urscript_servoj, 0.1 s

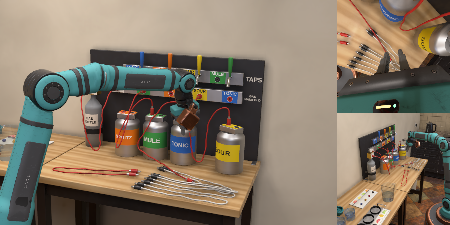R joints 52 12 85 8 70 99, 553 -593 977, 23 -10 -97, 42 -88 20, 24. Camera -1212 -557 1493, 97 2 -24, 3 -100 3
servoj([0.9135, 0.2062, 1.4764, 0.1312, 1.2288, 1.7347])
rq_move(198)

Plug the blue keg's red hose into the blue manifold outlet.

servoj([0.8736, 0.2048, 1.4947, -0.0750, 1.2407, 1.7837])
